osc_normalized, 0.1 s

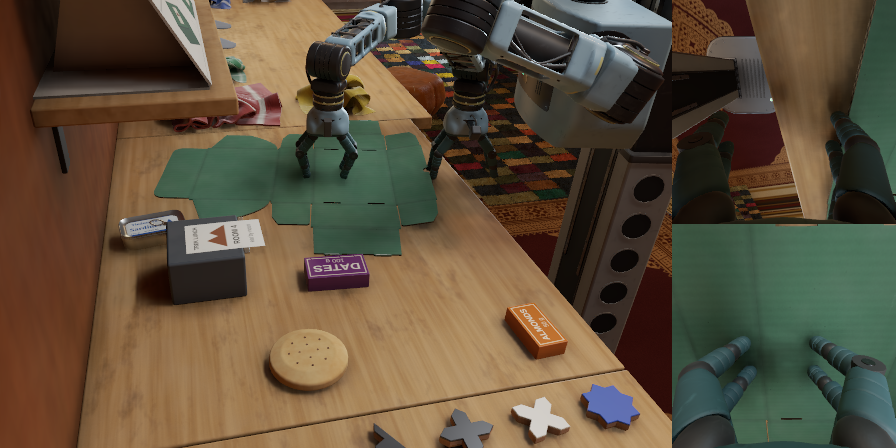R 500 -3 817, 0 1 -100, -100 1 0, 60, tips 19 -42 131, 19 34 130, -19 35 130, -19 -40 131. L 227 -2 823, -2 0 -100, 100 -1 -2, 107, tips 19 57 134, 19 -66 131, -19 -66 131, -19 58 134. Base. Camera 520 1129 1396, -3 -85 -53, -100 2 3

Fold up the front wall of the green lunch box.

[0.000, 0.000, 0.000, 0.000, 0.000, 0.000, -0.21, 0.000, 0.000, 0.000, 0.000, 0.000, 0.000, 0.000, 0.000, 0.000, 0.000, 0.000, 0.000, 0.012, -0.001, 0.008, 0.001, -0.053, -0.001, -1.00, 0.000, 0.012, -0.003, 0.000, 0.000, 0.000, 0.000, 0.000, 0.000, 0.000, 0.011, -0.004, 0.000, 0.000, 0.000]
